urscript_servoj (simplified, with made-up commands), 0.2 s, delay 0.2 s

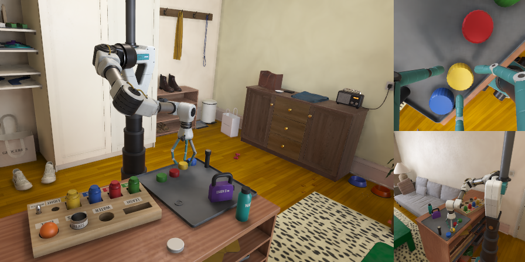R joints 72 25 -110 120 61 -76 -79, 389 15 39, 0 0 -100, -100 -2 0, 64, tips 0 -38 199, 33 19 199, -33 20 199. Torso joints 446. Base. Camera 1262 -1061 738, -56 75 -35, 78 62 8
servoj([1.2599, 0.4326, -1.9154, 2.0902, 1.0689, -1.3254, -1.3860])
rq_move(162)
set_thumb([0.000, -0.038, 0.199])
set_index([0.033, 0.019, 0.199])
set_middle([-0.033, 0.020, 0.199])
set_torso([0.446])
set_base([0.000, 0.000, 0.0000])

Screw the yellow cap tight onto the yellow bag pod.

servoj([1.2402, 0.4263, -1.9278, 2.0680, 1.0464, -1.3102, -1.3887])
rq_move(177)
set_thumb([0.000, -0.033, 0.199])
set_index([0.029, 0.017, 0.199])
set_middle([-0.028, 0.016, 0.199])
